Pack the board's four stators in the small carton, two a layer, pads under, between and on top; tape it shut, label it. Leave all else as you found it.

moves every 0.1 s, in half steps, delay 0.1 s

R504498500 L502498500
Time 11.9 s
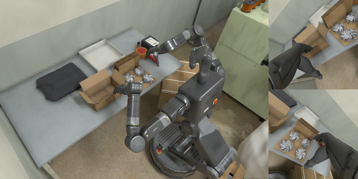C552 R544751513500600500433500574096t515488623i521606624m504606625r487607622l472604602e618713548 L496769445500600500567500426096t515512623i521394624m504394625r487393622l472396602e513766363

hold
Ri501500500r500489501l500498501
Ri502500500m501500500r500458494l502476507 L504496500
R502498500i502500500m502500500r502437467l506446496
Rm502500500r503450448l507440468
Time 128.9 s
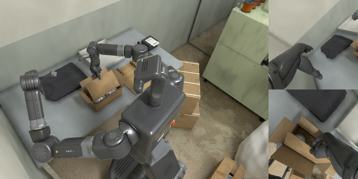C552 R451770481547569445450572548000t515541624i523554625m507553625r490543556l478542551e519715487 L382714420492598518549520415096t515512623i521394624m504394625r487393622l472396602e412723335

R508538494t501510497i500496499m499495498
R504520496t500503499i500499499m500498499
Rt500499500i500501500m500501500
Rt500499500m500501500
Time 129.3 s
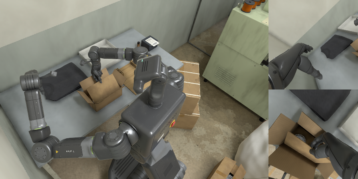C552 R451776481547570446450572548000t516539624i524555625m507554625r490543556l478542551e520718487 L382714420492598519549520415096t515512623i521394624m504394625r487393622l472396602e412723335

Rt500498500i500502500m500502500
Rt500498500i500502500m500503500
Rt500494500i500506500m500506500r500499501l500499501
Rt500492500i500507500m500508500r500499502l501497503
Ri500506500r500498506l500499504
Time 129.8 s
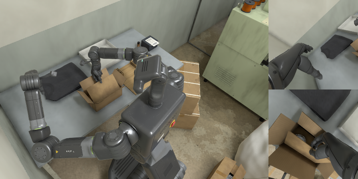C552 R451776481547570446450572548010t515535624i524560625m507559625r490543556l478542551e520717487 L382714420492598519549520415096t515512623i521394624m504394625r487393622l472396602e412723335

Rr500499504l501498504
Rr500497504l501499505
Rr500499505
Rt500497500i500503500m500503500
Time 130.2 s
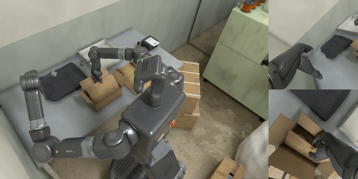C552 R451776481547570446450572548019t515530624i524564625m507564625r491540562l479539557e520717487 L382714420492598519549520415096t515512623i521394624m504394625r487393622l472396602e412723335

R502498498508500506500t500492500i500508500m500508500l500500502
R502500498514500510500t500490500i500510500m500510500
R504502500520502514500
R504502502522504516500
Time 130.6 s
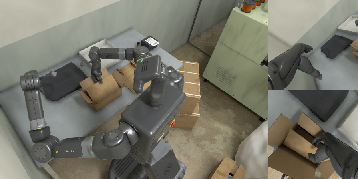C552 R451776481544575450447566553036t515522624i524573625m507573625r490540565l479539559e523717489 L382714420492598519549520415096t515512623i521394624m504394625r487393622l472396602e412723335

R502502502524504518500
R502502500524502520500i500499500r500500501e528492516
R502502498524502518500i500499500
R502502500524502518500
